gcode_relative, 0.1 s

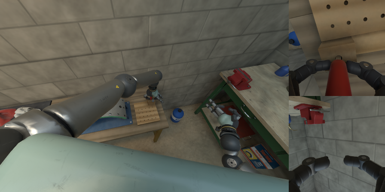R 501 -424 1086, 95 -26 -15, 26 97 -1, 21, tips 0 -20 129, 23 101 131, 0 18 131, -23 103 129. L 614 33 869, 0 -1 -100, -11 99 -1, 20, tips 0 22 129, 23 -94 137, 0 -16 130, -23 -91 138. Base. Head 10 56. Camera 124 9 1648, 55 10 -83, 17 -98 0

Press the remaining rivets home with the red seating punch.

T1 G91 G1 X0.0 Y0.0 Z0.0 A0.0 B0.0 C0.0 S21.2
T2 G91 G1 X0.0 Y0.3 Z9.7 A0.0 B0.0 C0.0 S5.2
T2 M100 (ring) 0.0 1.7 1.2
